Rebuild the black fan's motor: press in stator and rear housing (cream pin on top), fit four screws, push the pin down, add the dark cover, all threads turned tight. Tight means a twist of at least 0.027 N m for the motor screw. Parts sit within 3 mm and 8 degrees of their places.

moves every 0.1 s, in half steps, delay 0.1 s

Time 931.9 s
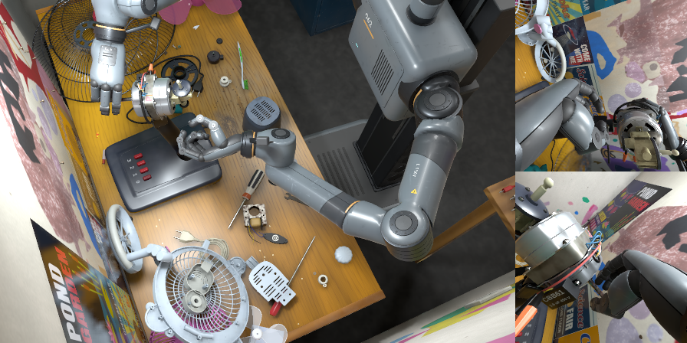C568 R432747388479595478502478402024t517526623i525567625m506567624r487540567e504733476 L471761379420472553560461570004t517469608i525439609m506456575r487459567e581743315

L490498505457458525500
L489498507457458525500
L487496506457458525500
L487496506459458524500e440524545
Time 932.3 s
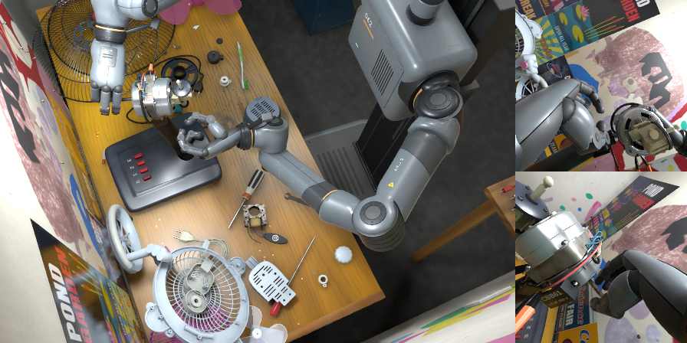C568 R432747388478595479502479402024t517526623i525567625m506567624r487540567e504733476 L469760380412471538540499592004t517469608i525439609m506456575r487459567e569749323

L484494507464464520500e443516547
R502500501 L480490509473470514500
L475488510486480503500
L472490511495490497500
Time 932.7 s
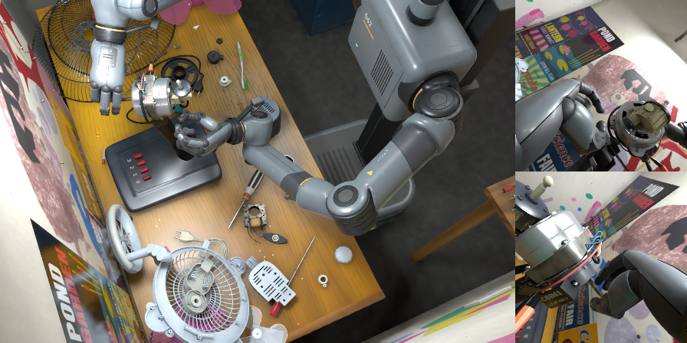C568 R432747388478595479502479402024t517526623i525567625m506567624r487540567e504734476 L465759381409467523515526596004t517469608i525439609m506456575r487459567e559751332

L482492506
L496496502501500498500
hold
L500500500
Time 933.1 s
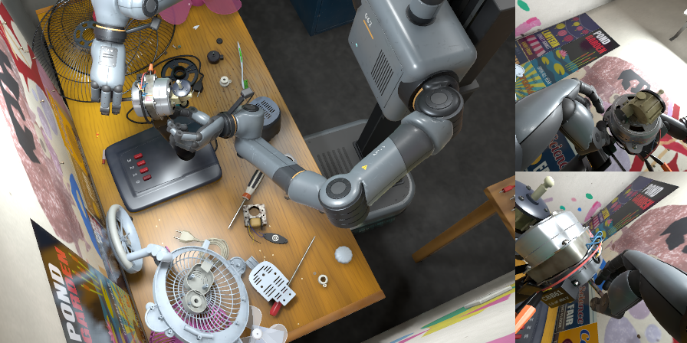C568 R432747388478595479502479402024t517526623i525567625m506567624r487540567e504734476 L462757382407468521513526596004t517469608i525439609m506456575r487459567e558751333

Rt500503500i500496500m500498500
R501496503t500505500i499494500m500496500
R501494505i499494499m500495500
R501494505t500504500i499494499m500495500
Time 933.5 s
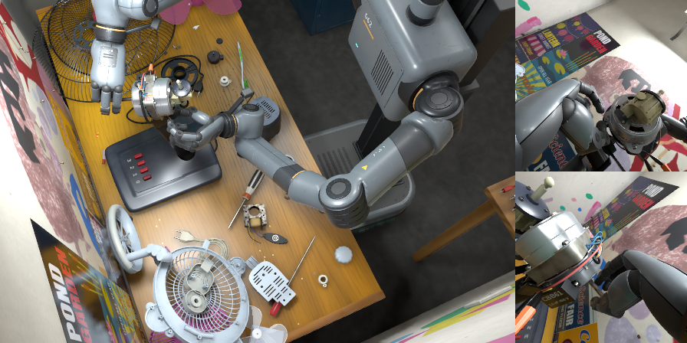C568 R432747388478595479502479402017t517530623i525562625m506564624r487540567e504733477 L462758382407468521513526596004t517469608i525439609m506456575r487459567e558751333

R502496504t500504500i499495500m500495500
Rm500495500
Rt500504500i500496500m500495500
Rt500504500i499495500m500495500
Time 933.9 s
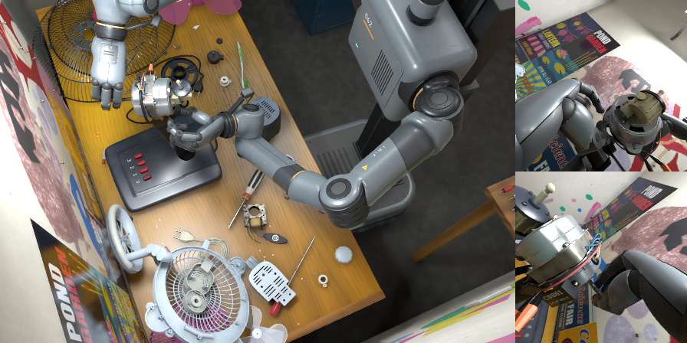C568 R433746389478595479502479402007t517534623i524557625m506558624r487540567e504733477 L462758382407468521513526596004t517469608i525439609m506456575r487459567e558751333

Rt500499500m500498500
Rt501511496i500494497m500495497r500500499
Rt503523491i499490495m500490494r500500497
Rt504531485i499486492m500487492 L500500500
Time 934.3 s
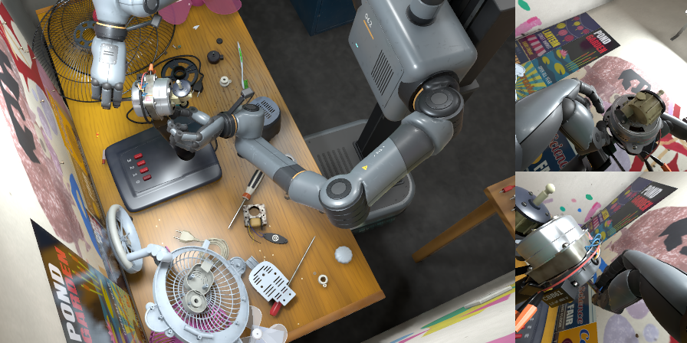C568 R433746389478595479502479402003t517535623i524554625m506555624r487540566e504733477 L462758382407468521513526596004t517469608i525439609m506456575r487459567e558751333

Rt504530486i499486493r500500497
Rm500487493r500500497
Ri499486494r500500497
Rr500500497
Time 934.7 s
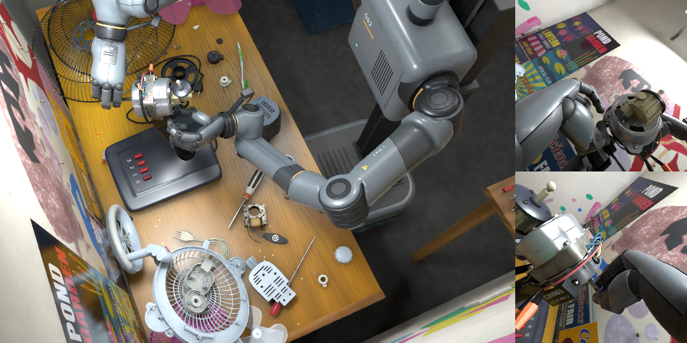C568 R433747389478595479502479402001t517537623i524554624m506555623r487540562e504733477 L462758382407468521513526596004t517469608i525439609m506456575r487459567e558751333

hold
Rr500501497
hold
hold
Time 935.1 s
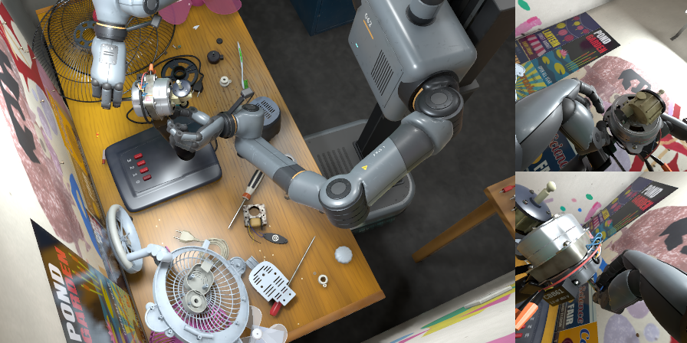C568 R433747389478595479502479402001t517537623i524554624m506555623r487541558e504733477 L462758382407468521513526596004t517469608i525439609m506456575r487459567e558751333

Rr500501499
hold
hold
hold
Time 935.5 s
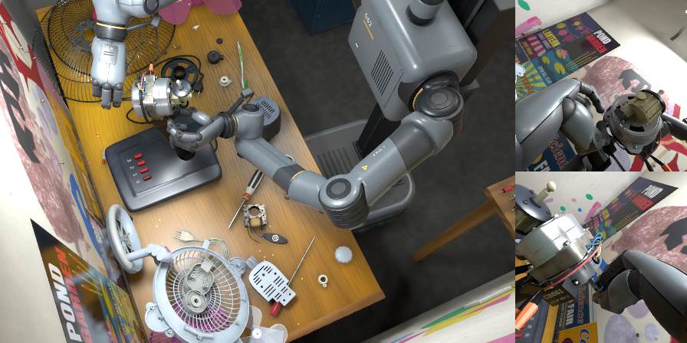C568 R433747389478595479502479402001t517537623i524554624m506555623r487542557e504733477 L462758382407468521513526596004t517469608i525439609m506456575r487459567e558751333

hold
hold
hold
hold
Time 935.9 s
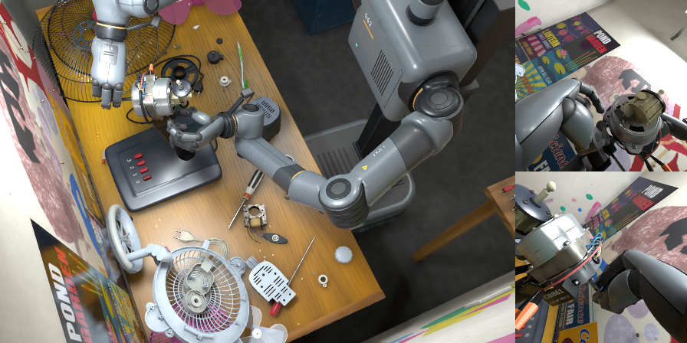C568 R433747389478595479502479402001t517537623i524554624m506555623r487542557e504733477 L462758382407468521513526596004t517469608i525439609m506456575r487459567e558751333

hold
hold
hold
hold
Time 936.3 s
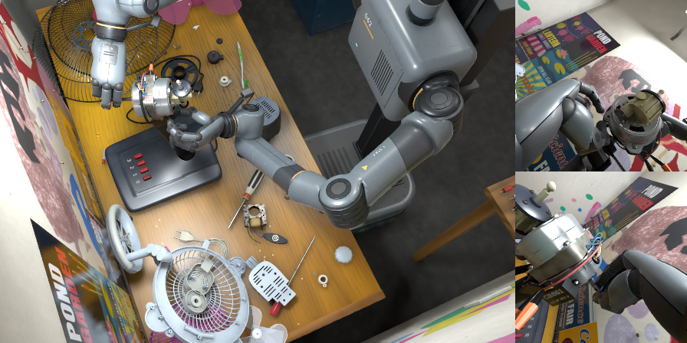C568 R433747389478595479502479402001t517537623i524554624m506555623r487542557e504733477 L462758382407468521513526596004t517469608i525439609m506456575r487460567e558751333

hold
hold
hold
hold
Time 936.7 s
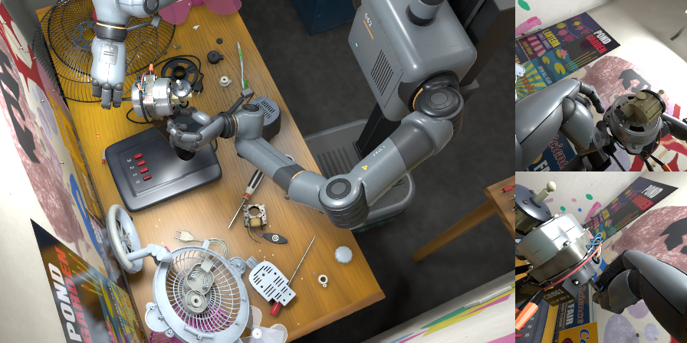C568 R433747389478595479502479402001t517537623i524554624m506555623r487542557e504733477 L462758382407468521513526596004t517469608i525439609m506456575r487459567e558751333

hold
hold
hold
hold
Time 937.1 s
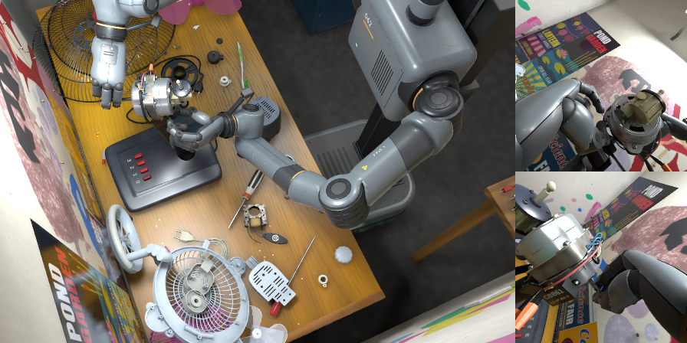C568 R433747389478595479502479402001t517537623i524554624m506555623r487542557e504733477 L462758382407468521513526596004t517469608i525439609m506456575r487459567e558751333

hold
hold
hold
hold
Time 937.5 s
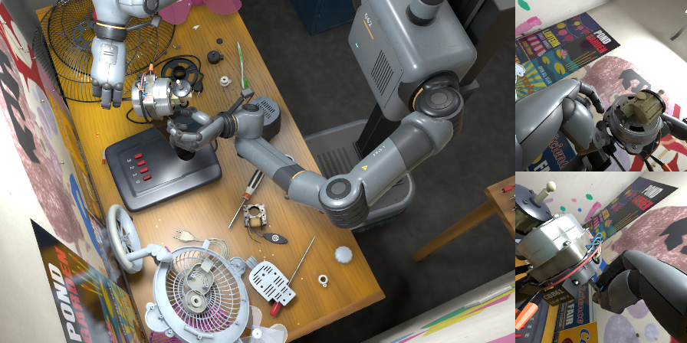C568 R433747389478595479502479402001t517537623i524554624m506555623r487542557e504733477 L462758382407468521513526596004t517469608i525439609m506456575r487459567e558751333

hold
hold
hold
hold
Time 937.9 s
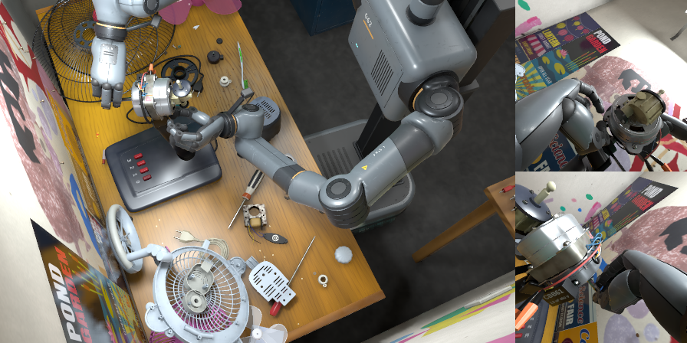C568 R433747389478595479502479402001t517537623i524554624m506555623r487542557e504733477 L462758382407468521513526596004t517469608i525439609m506456575r487459567e558751333

L498494499488500497500
L496490500477500495500
L492490502479500496500
L489494503488498497500
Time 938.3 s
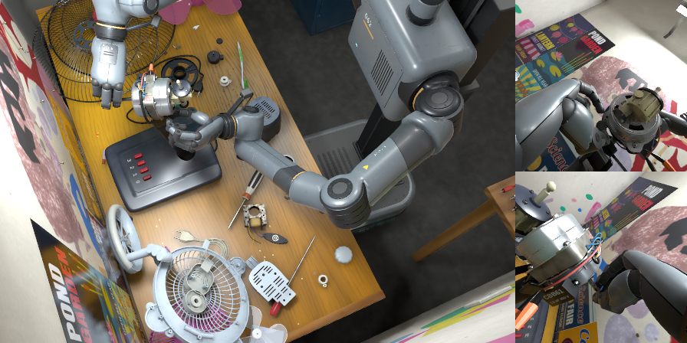C568 R433747389478595479502479402001t517537623i524554624m506555623r487542557e504733477 L461757382407473524513536593004t517469608i525439609m506456575r487459567e558748332

L491496504
L493498503498500499500
hold
hold
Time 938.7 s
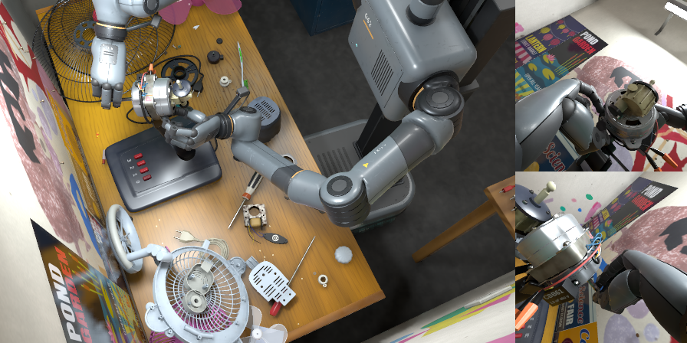C568 R433747389478595479502479402001t517537623i524554624m506555623r487542557e504733477 L459756383406474524513539591004t517469608i525440608m506456575r487459567e557748333

hold
hold
Li500499501
hold
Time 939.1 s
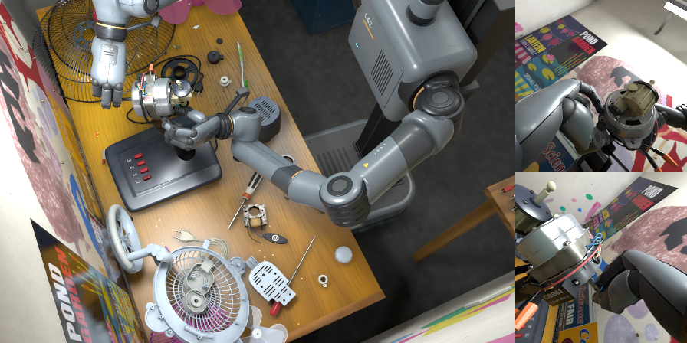C568 R433747389478595479502479402001t517537623i524554624m506555623r487542557e504733477 L459756383406474524513539591004t517469608i525440609m506456575r487459567e557748333

hold
hold
Ri499485493m500488494r500501499
hold
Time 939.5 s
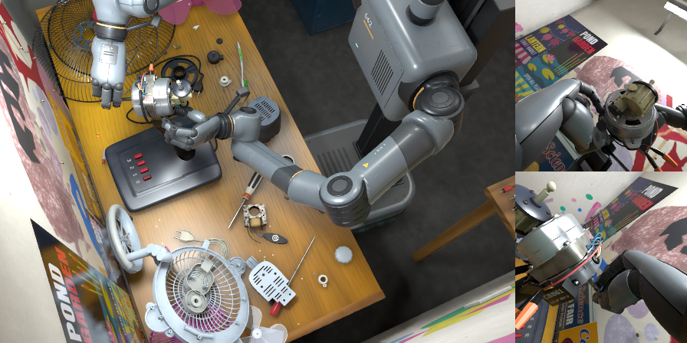C568 R433747389478595479502479402001t517537623i524554624m506555623r487542557e504733477 L459756383406474524513539591004t517469608i525439609m506456575r487459567e557748333

hold
hold
hold
hold
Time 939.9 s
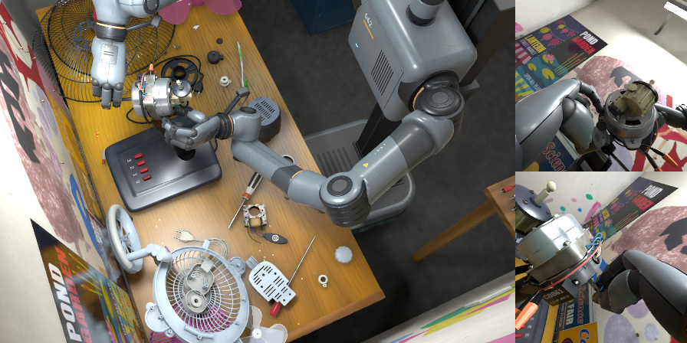C568 R433747389478595479502479402001t517537623i524554624m506555623r486543556e504733477 L459756383406474524513539591004t517469608i525439609m506456575r487459567e557748333

hold
hold
hold
hold
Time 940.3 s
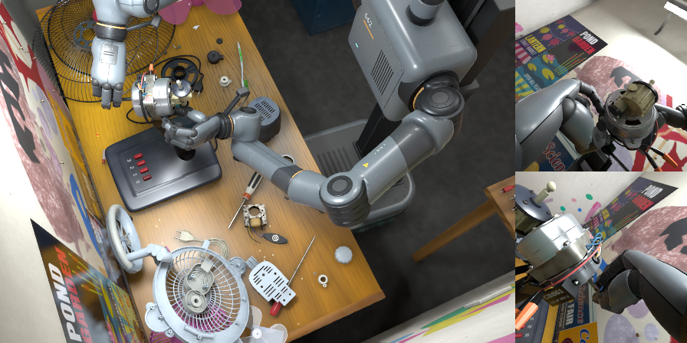C568 R433747389478595479502479402001t517537623i524554624m506555623r486543556e504733477 L459756383406474524513539591004t517469608i525439609m506456575r487459567e557748333

Li500499501
hold
hold
hold
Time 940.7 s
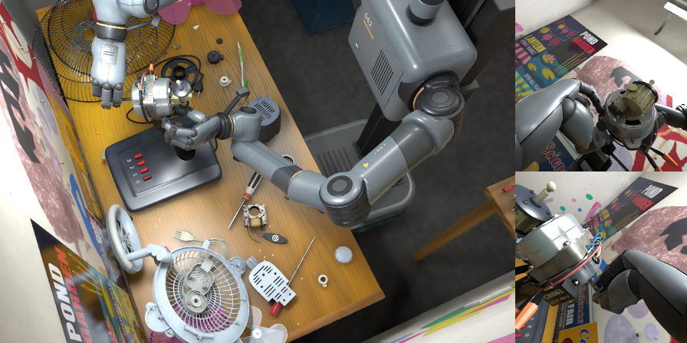C568 R433747389478595479502479402001t517537623i524554624m506555623r486543556e504733477 L459756383406474524513539591004t517469608i525439609m506456575r487459567e557748333

hold
hold
hold
Li500498500
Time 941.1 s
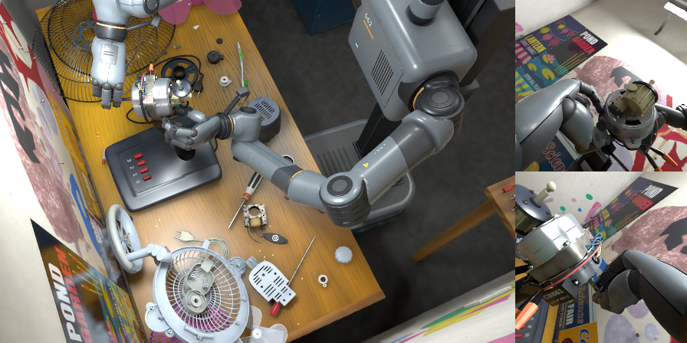C568 R433747389478595479502479402001t517537623i524554624m506555623r486543556e504733477 L459756383406474524513539591004t517469608i525439609m506456575r487460567e557748333

hold
hold
Li500499501
hold
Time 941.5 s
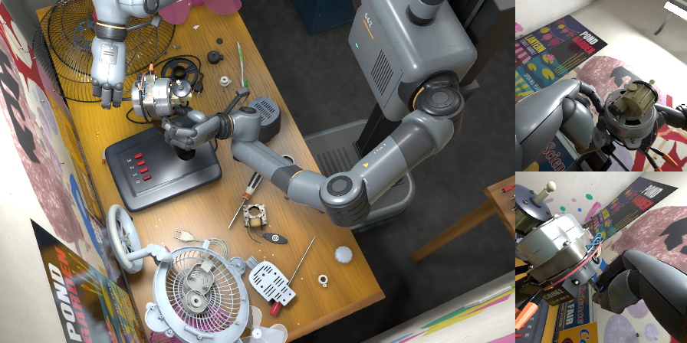C568 R433747389478595479502479402001t517537623i524554624m506555623r486543556e504733477 L459756383406474524513539591005t517469608i525438609m506456575r487459567e557748333

hold
Li500500501
hold
hold
